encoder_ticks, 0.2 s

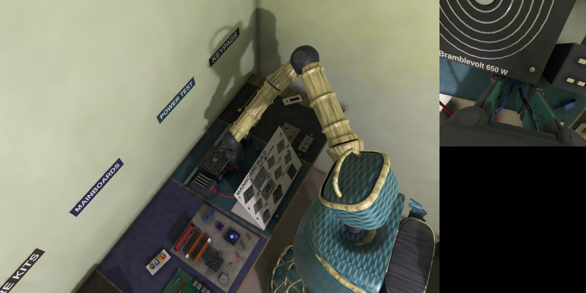R joints 121 43 31 117 -81 -49 63, 622 -268 54, -5 1 -100, -9 -100 0, 25. Torso joints 731. Base. Camera 171 387 1513, 34 -41 -85, -87 -48 -11
3423,2540,2398,3383,1130,1489,2764,25,731,0,0,2048

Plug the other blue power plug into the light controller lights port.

3437,2548,2400,3398,1131,1478,2768,25,732,0,0,2048
